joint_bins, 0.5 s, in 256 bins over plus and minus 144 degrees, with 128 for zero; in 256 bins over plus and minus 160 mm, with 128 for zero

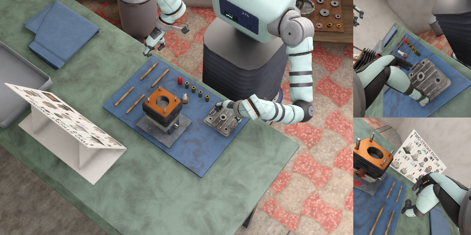R joints 133 67 -92 120 -127 101 -116, 488 -133 255, 0 0 -100, 96 -27 0, 16, tips 14 19 91, 14 59 91, 5 37 62. L joints 43 41 -4 112 134 -131 9, 451 196 87, 0 0 -100, 0 100 0, 81, tips 13 8 104, 17 -86 105, 3 -86 105. Torso joints 178. Base. Camera 1276 623 1719, -37 -31 -87, -62 79 -2

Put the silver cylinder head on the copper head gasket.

128 128 128 128 128 128 128 52 128 128 128 128 128 128 128 128 128 124 123 129 128 122 127 125 255 128 128 128 128 128 128 128 128 128 127 128 128 128
